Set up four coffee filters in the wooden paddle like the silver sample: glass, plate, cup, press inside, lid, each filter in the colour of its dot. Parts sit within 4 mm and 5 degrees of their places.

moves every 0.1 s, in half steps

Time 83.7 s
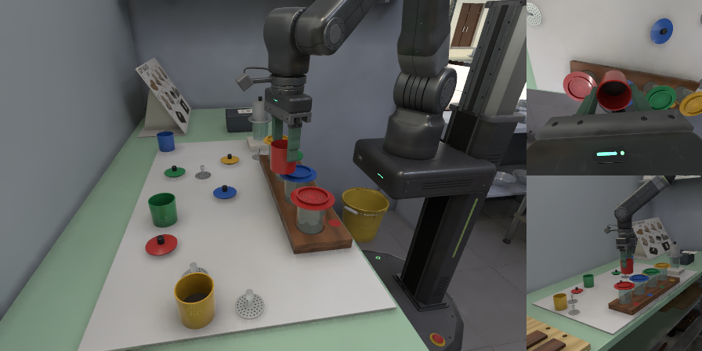C528 R514562390500600501458499591056e573441421

R566486417
R557496428
R546506441
R528516464
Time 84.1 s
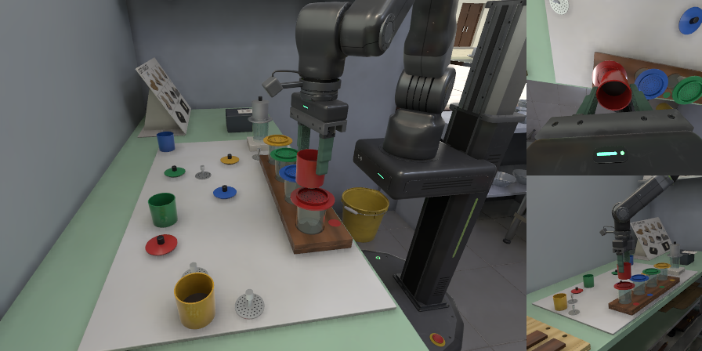C528 R525562375500600501458499591056e579440416

R515520481
R505512495
R502502500
hold
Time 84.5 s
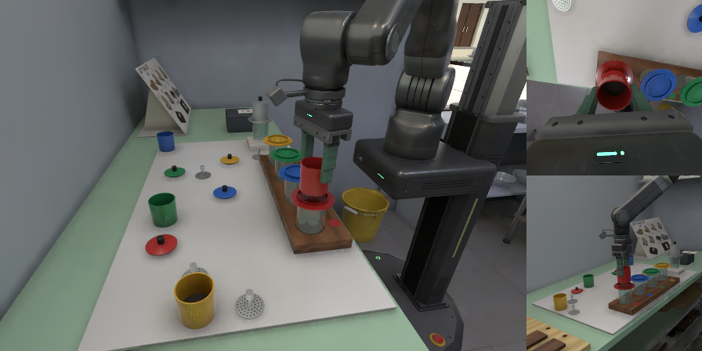C528 R526565374500600500458500591056e578441413

hold
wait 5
R501506504
R501516504
R501520504
